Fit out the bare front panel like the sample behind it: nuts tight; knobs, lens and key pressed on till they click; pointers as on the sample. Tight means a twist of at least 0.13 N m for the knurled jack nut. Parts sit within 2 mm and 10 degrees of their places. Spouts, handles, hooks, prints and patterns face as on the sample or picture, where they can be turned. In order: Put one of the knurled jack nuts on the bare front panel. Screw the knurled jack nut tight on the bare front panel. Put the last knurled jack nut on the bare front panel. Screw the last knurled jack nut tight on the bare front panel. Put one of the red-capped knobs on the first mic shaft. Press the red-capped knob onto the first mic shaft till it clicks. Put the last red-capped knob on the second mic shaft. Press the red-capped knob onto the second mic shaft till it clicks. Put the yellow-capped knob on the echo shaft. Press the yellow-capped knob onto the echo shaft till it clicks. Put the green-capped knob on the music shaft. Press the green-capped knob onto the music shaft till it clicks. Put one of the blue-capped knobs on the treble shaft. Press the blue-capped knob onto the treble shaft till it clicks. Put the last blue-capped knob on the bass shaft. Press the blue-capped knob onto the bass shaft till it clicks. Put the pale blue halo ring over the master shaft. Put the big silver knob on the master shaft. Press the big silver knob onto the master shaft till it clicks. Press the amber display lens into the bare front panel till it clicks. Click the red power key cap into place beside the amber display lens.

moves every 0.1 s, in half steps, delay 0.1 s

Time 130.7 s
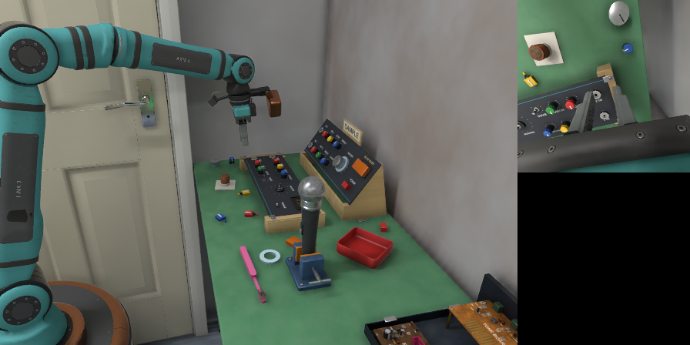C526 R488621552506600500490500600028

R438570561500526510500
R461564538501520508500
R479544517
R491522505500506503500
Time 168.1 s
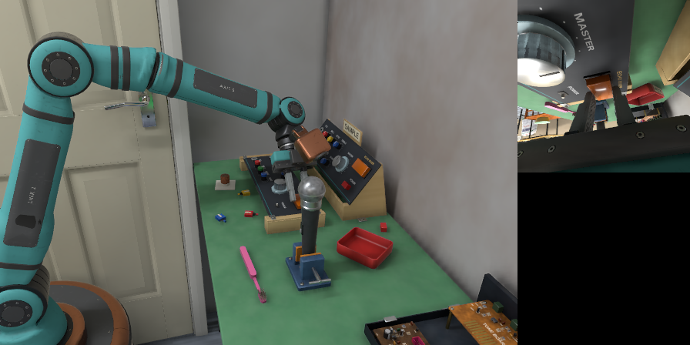C526 R530630473514577437598500522026

R498492499500500500508
hold
R498498499
R498490493503502500500
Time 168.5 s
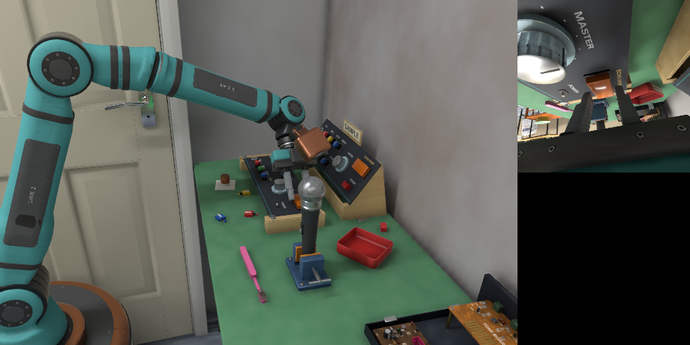C526 R530629474514576437598500522034

R495472484504502501500
R500454464513506503490
R509446446526510505500
R527450432538514506500
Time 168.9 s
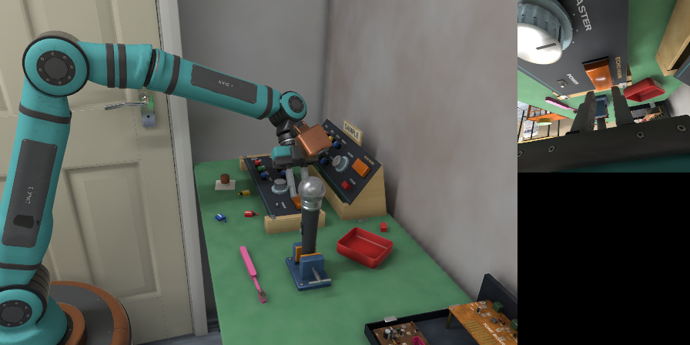C526 R530625471512579440598500520024

R548458431545516507500
R567470436546516505500
R581478444546516505500
R588486451548516504500
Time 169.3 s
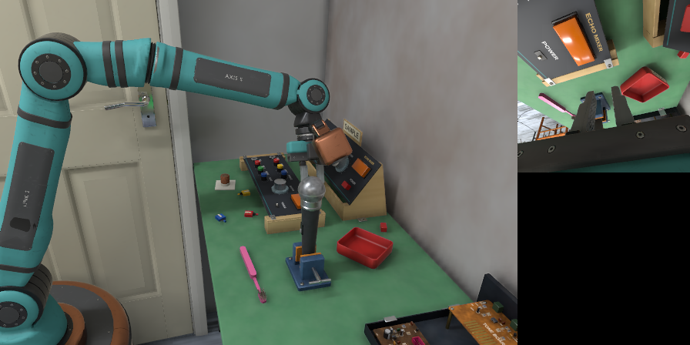C526 R540618459504593463600500510024

R594494459546516503500
R598504467547518501500
R602512475546518500500
R605520485547518498500
